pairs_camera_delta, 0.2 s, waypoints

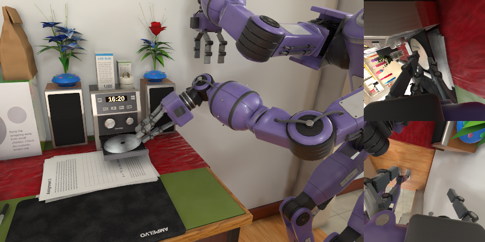R 86 -226 940, -3 93 37, -37 -35 86, 128. L -123 42 815, -80 60 7, 57 71 40, 20. Camera 423, 3 -93 -37

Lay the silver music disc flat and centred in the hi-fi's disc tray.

R: position x=+0 y=+0 z=+0 grip=+1 | L: position x=+15 y=-7 z=-2 rotation rx=+0.0 ry=-0.2 rz=+0.5
